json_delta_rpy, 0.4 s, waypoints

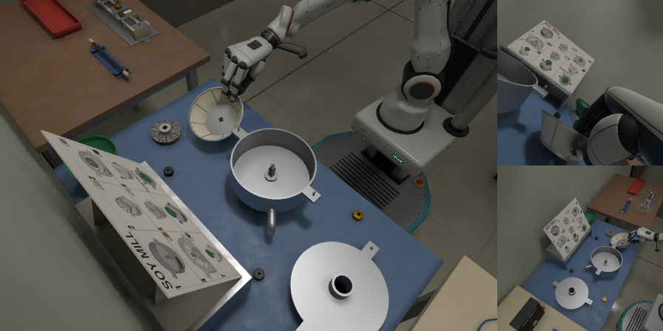R 553 -353 127, 53 4 -85, 85 6 53, 0, tips 21 58 176, 33 76 179, 10 78 178, -14 60 80, -31 59 73. Base. Camera 1032 284 888, -37 -42 -83, -78 62 4

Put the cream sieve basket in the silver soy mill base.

{"arm": {"position": {"x": 1.4, "y": 12.6, "z": 126.5}, "rotation": {"roll": 0.2, "pitch": -0.8, "yaw": 2.4}, "thumb": {"thumb_x": 3.5, "thumb_y": 21.9, "thumb_z": -8.5}, "index": {"index_x": -3.0, "index_y": -13.4, "index_z": -5.3}, "middle": {"middle_x": -2.0, "middle_y": -12.0, "middle_z": -6.0}, "ring": {"ring_x": -0.2, "ring_y": 0.4, "ring_z": -0.3}, "little": {"little_x": 0.6, "little_y": -0.1, "little_z": 0.0}}, "base": {"forward": -0.1, "left": 0.1, "turn_left": 0.0}}
